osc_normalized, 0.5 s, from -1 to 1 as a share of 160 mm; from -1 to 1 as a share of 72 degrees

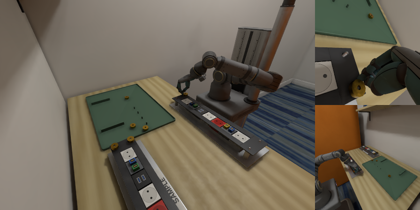R 387 7 63, 1 -1 -100, 59 -81 1, 0, tips 8 45 98, 18 40 103, 3 49 105. Base. Camera 854 552 453, -40 -73 -55, -86 50 -3

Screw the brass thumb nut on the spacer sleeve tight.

[-0.002, -0.001, 0.107, 0.000, 0.000, 0.000, 0.36, -0.006, -0.233, 0.064, 0.009, 0.170, 0.050, -0.003, 0.120, 0.025, 0.000, 0.000, 0.000]
